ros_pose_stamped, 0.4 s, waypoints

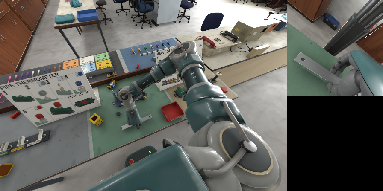R 305 -71 40, 0 0 -100, -100 4 0, 19, tips 15 27 124, 24 61 125, 6 61 125, -10 43 56, -22 42 51. Base. Head -24 57. Camera 117 -32 656, 49 -22 -84, -41 -91 0
pose: {position: {x: 0.3054, y: -0.0708, z: 0.0404}, orientation: {x: -0.692, y: 0.722, z: -0.001, w: 0.001}}
gripper: {position: 0.0185}
thumb: {thumb_x: 0.0147, thumb_y: 0.0275, thumb_z: 0.1240}
index: {index_x: 0.0236, index_y: 0.0609, index_z: 0.1252}
middle: {middle_x: 0.0059, middle_y: 0.0611, middle_z: 0.1255}
ring: {ring_x: -0.0101, ring_y: 0.0433, ring_z: 0.0555}
little: {little_x: -0.0221, little_y: 0.0421, little_z: 0.0509}
base: {forward: 0.0000, left: 0.0000, turn_left: 0.000}
head: {pan: -0.420, tilt: 1.000}

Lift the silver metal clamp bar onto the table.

pose: {position: {x: 0.3008, y: -0.0705, z: 0.0138}, orientation: {x: -0.693, y: 0.721, z: 0.000, w: 0.001}}
gripper: {position: 0.0037}
thumb: {thumb_x: 0.0167, thumb_y: 0.0484, thumb_z: 0.1177}
index: {index_x: 0.0221, index_y: 0.0507, index_z: 0.1216}
middle: {middle_x: 0.0055, middle_y: 0.0509, middle_z: 0.1211}
ring: {ring_x: -0.0104, ring_y: 0.0427, ring_z: 0.0556}
little: {little_x: -0.0214, little_y: 0.0413, little_z: 0.0508}
